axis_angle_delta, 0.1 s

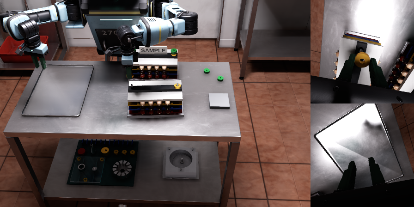R 460 -338 221, 0 0 -100, -27 -96 0, 28. L 513 102 219, 0 -1 -100, -100 -4 0, 30. Base. Camera 1780 314 1228, -72 -6 -69, -5 100 -3

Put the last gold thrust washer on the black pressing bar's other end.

right position: 0.0 0.0 0.0
left position: 0.1 0.4 -3.0; rotation: 0.64 0.76 -0.10 0.1; gripper: 2.0
